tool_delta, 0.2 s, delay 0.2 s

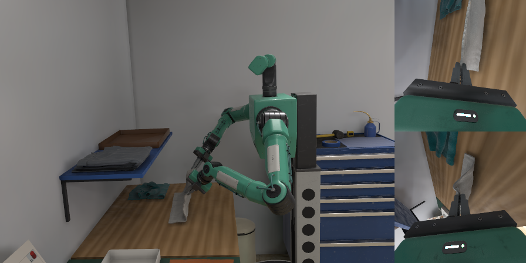R -47 586 2046, -58 70 -42, 64 71 29, 4. L -73 593 1667, -59 65 48, 72 69 -5, 3. Base. Camera 753, -1 18 98, 100 5 0

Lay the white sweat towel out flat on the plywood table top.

R485547505500499498496 L500550501500500500497 B500500500
